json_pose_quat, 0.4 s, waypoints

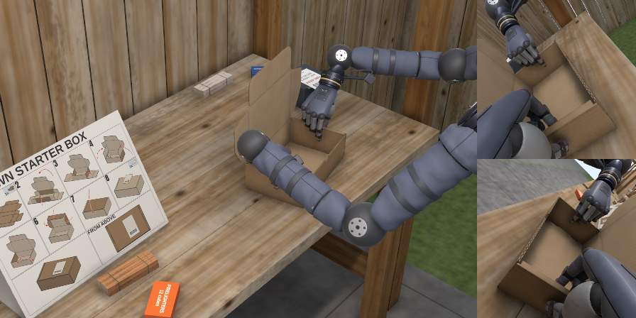R 576 -17 51, -1 10 -99, -9 99 10, 1, tips 13 32 124, 17 50 124, 6 46 62, -10 42 56, -22 42 51. L 546 222 55, 3 -12 -99, -16 98 -13, 4, tips 15 -33 123, 17 -52 122, 6 -53 70, -10 -42 56, -22 -42 51. Base. Camera -266 1485 1180, 49 -66 -58, -80 -60 1
{"right": {"position": [0.576, -0.017, 0.051], "rotation": [0.000, 0.046, -0.998, -0.052], "gripper": 0.001, "thumb": [0.013, 0.032, 0.124], "index": [0.017, 0.050, 0.124], "middle": [0.006, 0.046, 0.062], "ring": [-0.010, 0.042, 0.056], "little": [-0.022, 0.042, 0.051]}, "left": {"position": [0.546, 0.222, 0.055], "rotation": [0.010, -0.081, 0.995, -0.062], "gripper": 0.004, "thumb": [0.015, -0.033, 0.123], "index": [0.017, -0.052, 0.122], "middle": [0.006, -0.053, 0.070], "ring": [-0.010, -0.042, 0.056], "little": [-0.022, -0.042, 0.051]}, "base": [0.000, 0.000, 0.000]}

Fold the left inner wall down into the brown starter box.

{"right": {"position": [0.575, -0.017, 0.038], "rotation": [0.008, 0.047, -0.998, -0.051], "gripper": 0.000, "thumb": [0.019, 0.066, 0.108], "index": [0.023, 0.023, 0.107], "middle": [0.006, 0.045, 0.063], "ring": [-0.011, 0.042, 0.057], "little": [-0.021, 0.041, 0.052]}, "left": {"position": [0.547, 0.221, 0.049], "rotation": [0.001, -0.086, 0.994, -0.073], "gripper": 0.010, "thumb": [0.015, -0.029, 0.123], "index": [0.017, -0.055, 0.122], "middle": [0.006, -0.053, 0.071], "ring": [-0.011, -0.043, 0.056], "little": [-0.021, -0.041, 0.052]}, "base": [0.000, 0.000, -0.001]}
